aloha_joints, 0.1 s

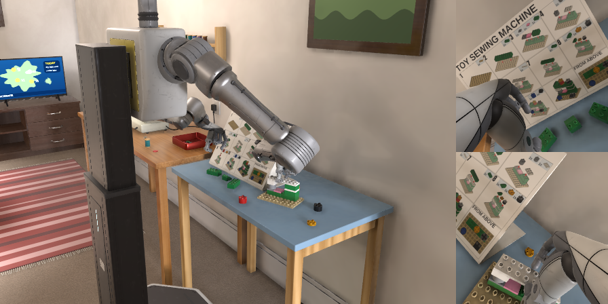R joints 26 51 -69 116 8 -52 71, 515 -159 77, -3 11 -99, 96 28 1, 15, tips 16 28 121, 18 72 122, 7 48 68, -11 46 60. L joints 17 49 -69 135 -6 -88 87, 422 187 126, 0 0 -100, -99 -11 0, 29, tips 15 -20 122, 17 -82 123, 7 -47 80, -11 -43 71. Torso joints 816. Base. Camera -512 -1299 687, 53 79 -31, 83 -56 -1
[0.291, 0.861, -1.205, 2.348, -0.100, -1.541, 1.517, 0.28, 0.015, -0.020, 0.122, 0.017, -0.082, 0.123, 0.007, -0.047, 0.080, -0.011, -0.043, 0.071, 0.456, 0.891, -1.212, 2.023, 0.146, -0.916, 1.239, 0.15, 0.016, 0.028, 0.121, 0.018, 0.072, 0.122, 0.007, 0.048, 0.068, -0.011, 0.046, 0.060, 0.816, 0.000, 0.000, 0.000]

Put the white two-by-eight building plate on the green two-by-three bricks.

[0.268, 0.880, -1.179, 2.315, -0.101, -1.536, 1.572, 0.28, 0.015, -0.020, 0.121, 0.017, -0.082, 0.123, 0.007, -0.047, 0.080, -0.011, -0.043, 0.071, 0.461, 0.916, -1.207, 2.065, 0.159, -0.935, 1.241, 0.20, 0.015, 0.024, 0.122, 0.017, 0.077, 0.123, 0.007, 0.048, 0.070, -0.011, 0.045, 0.062, 0.816, 0.000, 0.000, 0.000]
